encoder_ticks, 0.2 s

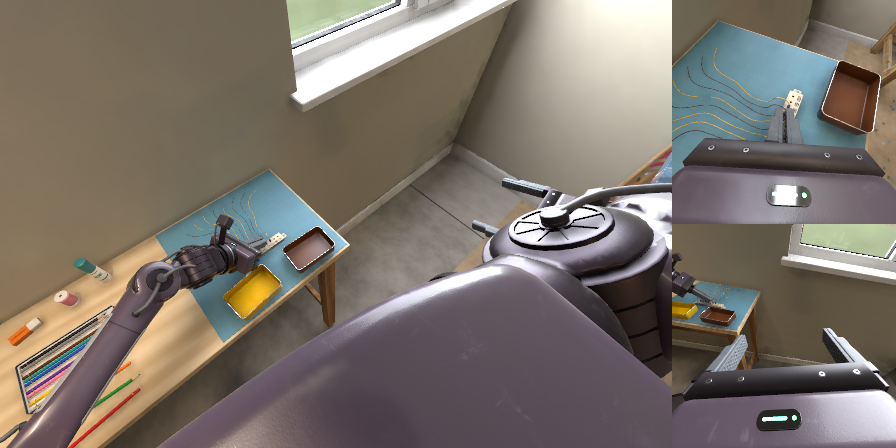R joints 45 128 -135 113 63 34 -113, 212 -514 225, 94 15 -32, 23 -95 21, 110. L joints 37 19 -63 76 -34 -15 -142, 531 -103 38, 31 -69 -66, -91 -41 0, 3. Torso joints 790. Base. Camera 112 -45 689, 45 -32 -83, -58 -81 0
2562,3500,511,3339,2766,2435,762,110,2471,2267,1333,2918,1664,1872,437,3,790,0,0,2048

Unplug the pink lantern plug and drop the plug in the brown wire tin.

2563,3500,510,3338,2766,2435,762,110,2487,2284,1349,2974,1629,1846,478,0,790,0,0,2048
